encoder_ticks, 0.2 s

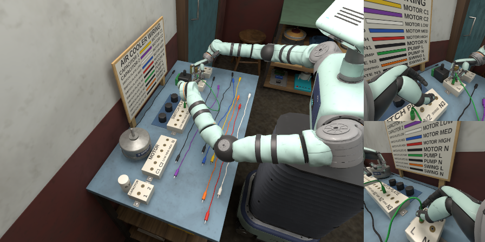R joints 56 51 -31 55 132 -70 9, 647 -269 836, -19 69 -70, 96 27 0, 0, tips 14 32 104, 14 46 105, 6 36 60. L joints 75 23 -46 67 86 -52 58, 635 -95 901, -21 -69 -69, -96 29 0, 12, tips 13 -22 104, 13 -57 105, 5 -37 63. Torso joints 179. Base. Camera 362 707 1581, 25 -63 -74, -94 -35 -2
2689,2629,1699,2673,3549,1248,2152,0,14,32,104,14,46,105,6,36,60,2904,2309,1522,2816,3024,1457,2706,12,13,-22,104,13,-57,105,5,-37,63,179,0,0,2048

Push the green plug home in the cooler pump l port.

2686,2616,1701,2652,3549,1247,2133,0,14,41,101,15,37,102,6,36,57,2905,2306,1522,2810,3026,1457,2702,12,12,-21,104,13,-57,105,5,-36,62,179,0,0,2048
